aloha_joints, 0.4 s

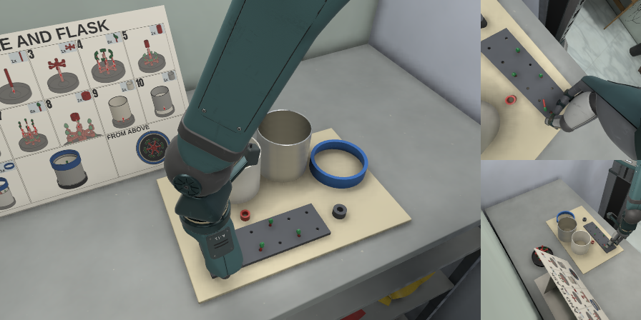R joints -44 61 96 23 -134, 443 325 36, 60 -2 -80, -80 3 -60, 1, tips 21 24 125, 20 41 114, 6 40 64. Torso joints 817. Base. Camera 131 447 573, 61 -34 -72, -50 -87 -1
[-0.773, 1.063, 1.673, 0.405, -2.334, 0.01, 0.021, 0.024, 0.125, 0.020, 0.041, 0.114, 0.006, 0.040, 0.064, 0.817, 0.000, 0.000, 0.000]

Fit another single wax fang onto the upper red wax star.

[-0.774, 1.058, 1.674, 0.411, -2.329, 0.00, 0.022, 0.026, 0.125, 0.020, 0.040, 0.114, 0.006, 0.040, 0.064, 0.817, 0.000, 0.000, 0.001]
